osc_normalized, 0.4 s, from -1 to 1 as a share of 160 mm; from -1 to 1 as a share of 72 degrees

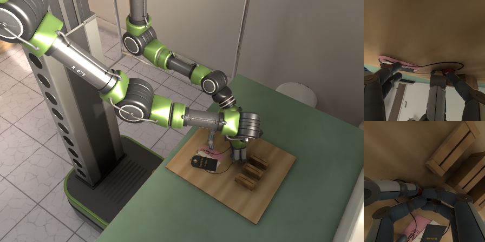R 568 99 829, 12 -9 -99, 71 -68 15, 0, tips 0 -5 128, 12 5 130, -12 -1 128. L 524 105 852, 34 -67 -66, 85 51 -8, 90, tips 0 54 145, 12 -53 147, -12 -53 147. Base. Camera 786 -572 1865, -35 52 -78, 82 57 1

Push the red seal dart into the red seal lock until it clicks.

[0.001, -0.013, 0.001, 0.000, 0.000, 0.000, 1.00, 0.000, 0.000, 0.000, 0.000, 0.000, 0.000, 0.000, 0.000, 0.000, 0.000, 0.002, 0.000, 0.000, 0.000, 0.000, -0.38, 0.000, 0.000, 0.000, 0.000, 0.000, 0.000, 0.000, 0.000, 0.000, 0.000, 0.000, 0.000]
